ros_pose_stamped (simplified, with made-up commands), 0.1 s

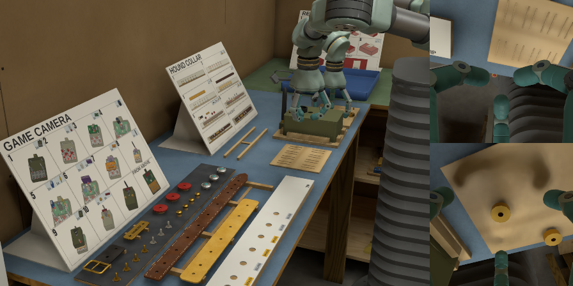R 403 -193 44, -1 0 -100, -81 -59 1, 104, tips 0 -64 147, 50 29 146, -51 29 147. L 420 225 152, -1 -1 -100, 64 -77 0, 29, tips 0 23 133, 20 -11 133, -19 -11 133. Base. Camera 173 1632 663, 32 -87 -38, -94 -34 0
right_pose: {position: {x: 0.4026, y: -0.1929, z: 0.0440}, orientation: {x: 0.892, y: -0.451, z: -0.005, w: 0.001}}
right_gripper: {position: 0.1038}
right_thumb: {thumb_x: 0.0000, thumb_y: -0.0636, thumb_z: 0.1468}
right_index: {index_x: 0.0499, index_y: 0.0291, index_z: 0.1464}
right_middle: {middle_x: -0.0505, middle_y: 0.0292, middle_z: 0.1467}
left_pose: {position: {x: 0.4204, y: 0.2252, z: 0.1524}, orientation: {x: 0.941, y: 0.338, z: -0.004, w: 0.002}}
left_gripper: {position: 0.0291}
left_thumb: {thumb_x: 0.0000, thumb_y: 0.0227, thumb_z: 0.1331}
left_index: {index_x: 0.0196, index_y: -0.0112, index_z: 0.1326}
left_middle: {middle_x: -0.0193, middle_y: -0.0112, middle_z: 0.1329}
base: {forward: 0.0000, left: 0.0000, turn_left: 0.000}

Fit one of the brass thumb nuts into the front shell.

right_pose: {position: {x: 0.4026, y: -0.1924, z: 0.0421}, orientation: {x: 0.892, y: -0.451, z: 0.001, w: 0.001}}
right_gripper: {position: 0.0857}
right_thumb: {thumb_x: 0.0000, thumb_y: -0.0566, thumb_z: 0.1468}
right_index: {index_x: 0.0389, index_y: 0.0231, index_z: 0.1464}
right_middle: {middle_x: -0.0405, middle_y: 0.0232, middle_z: 0.1467}
left_pose: {position: {x: 0.4206, y: 0.2252, z: 0.1523}, orientation: {x: 0.941, y: 0.338, z: -0.003, w: 0.002}}
left_gripper: {position: 0.0293}
left_thumb: {thumb_x: 0.0000, thumb_y: 0.0235, thumb_z: 0.1332}
left_index: {index_x: 0.0190, index_y: -0.0119, index_z: 0.1325}
left_middle: {middle_x: -0.0194, middle_y: -0.0112, middle_z: 0.1330}
base: {forward: 0.0000, left: 0.0001, turn_left: 0.000}
